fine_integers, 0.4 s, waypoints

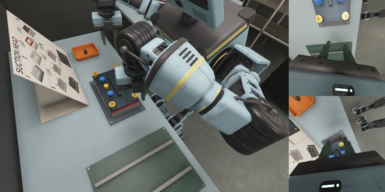R 430 -161 180, -1 -1 -100, -96 28 0, 40. L 478 170 179, 0 1 -100, -95 31 0, 40. Base. Camera 627 440 589, -34 -50 -79, -86 50 6
43026,-16099,18047,18851,-24999,81,4013,47773,16968,17888,-18364,25411,106,4017,0,0,0

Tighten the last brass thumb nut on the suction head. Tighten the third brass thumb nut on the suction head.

done
